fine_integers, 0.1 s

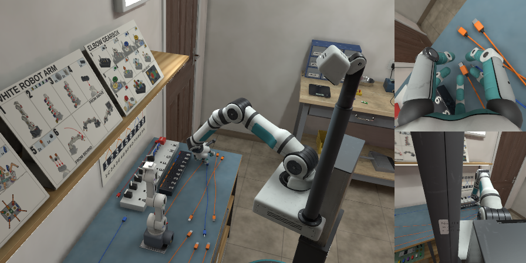R 669 -255 53, 6 -69 -73, -6 72 -69, 46, tips 0 -31 146, 29 -10 146, 18 25 146, -18 25 147, -29 -10 146. Base. Camera -169 1238 1289, 44 -72 -53, -84 -55 5
66865,-25492,5309,-1213,28902,-11508,4558,0,-3078,14628,2913,-954,14635,1793,2472,14625,-1836,2504,14653,-2906,-973,14638,0,0,0

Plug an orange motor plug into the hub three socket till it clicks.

67085,-25578,5329,-1369,29095,-11642,4550,0,-3088,14627,2920,-966,14631,1807,2475,14621,-1839,2464,14650,-2896,-989,14635,4,1,0
